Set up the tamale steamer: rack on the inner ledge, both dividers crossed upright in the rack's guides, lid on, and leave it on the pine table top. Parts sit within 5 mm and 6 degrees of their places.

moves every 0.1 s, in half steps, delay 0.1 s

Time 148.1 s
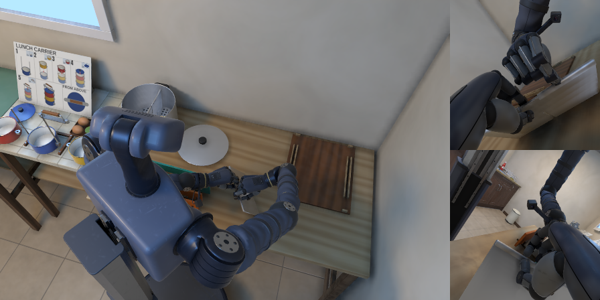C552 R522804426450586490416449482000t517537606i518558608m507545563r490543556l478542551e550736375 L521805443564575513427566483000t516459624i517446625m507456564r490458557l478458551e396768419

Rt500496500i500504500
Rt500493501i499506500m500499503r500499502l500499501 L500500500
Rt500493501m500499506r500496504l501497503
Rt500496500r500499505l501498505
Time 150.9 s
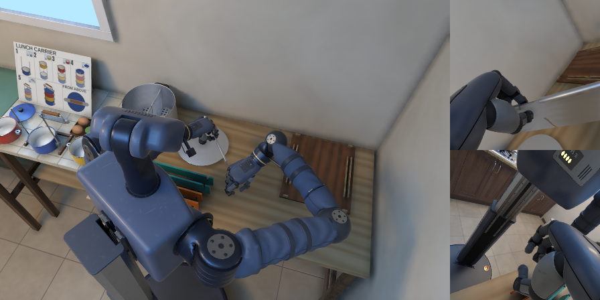C552 R516750403477596487417474450011t517529607i517565608m506543574r490540566l479539559e577708354 L493757475538589526431545443000t515459624i516447625m507455563r490457556l478458551e393765425

L426466576493482507500
L425466574493482507500
L428468570493482507500
L437472559494484506500
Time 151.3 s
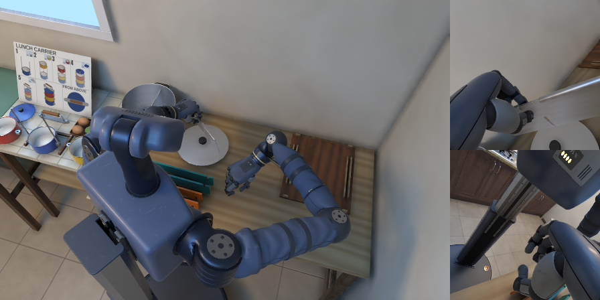C552 R516750403477596487417474450011t517529607i517565608m506543574r490540566l479539559e577708354 L477751491529592525437538432000t515459624i516447625m507455563r490457556l478458551e386760435

L450476546495488504500
L472486525
hold
hold
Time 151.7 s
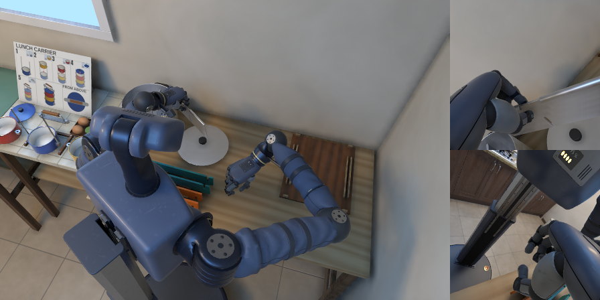C552 R516750403477596487417474450011t517529607i517565608m506543574r490540566l479539559e577708354 L468747499526594524441535427000t515459624i516447625m507455563r490457556l478458551e384757438

hold
L482492514500492500500
L459482531499484497500t507481491
L441476545498480496500
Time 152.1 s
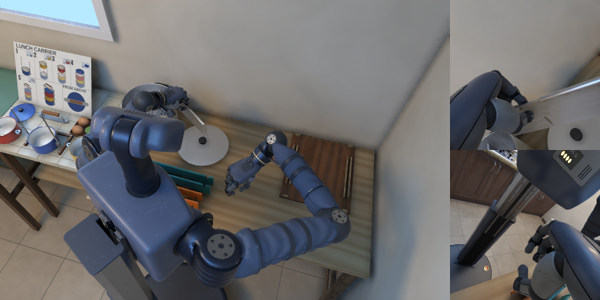C552 R516750403477596487417474450011t517529607i517565608m506543574r490540566l479539559e577708354 L465746501525594525444535425000t515459624i516447625m507455563r490457556l478458551e383756438

L431472553498478496500
L429468557497476498500
L428468559496478500500
L427464560494480501500
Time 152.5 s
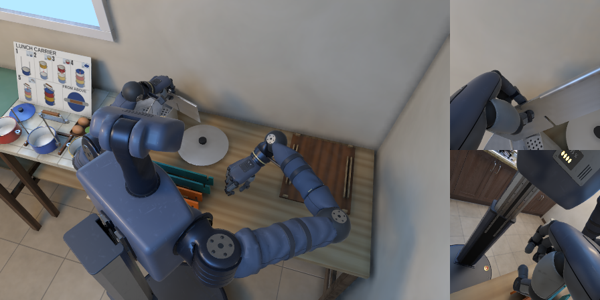C552 R516750403477596487417474450011t517529607i517565608m506543574r490540566l479539559e577708354 L451740513523594527458534416000t516459623i516447625m507455563r490457556l478458551e381753441

L425464559492480502500
L425466559491480504500
L425470559491480504500
L424482556489478503500
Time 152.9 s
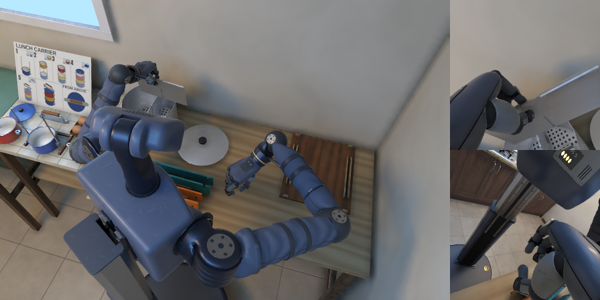C552 R516750403477596487417474450011t517529607i517565608m506543574r490540566l479539559e577708354 L434733526518596523470528409000t516459623i516447625m507455563r490457556l478458551e378746449

L428498554487476501500
L447532540489476503500
L469560523489478503500t505481492
L486562510492482502500
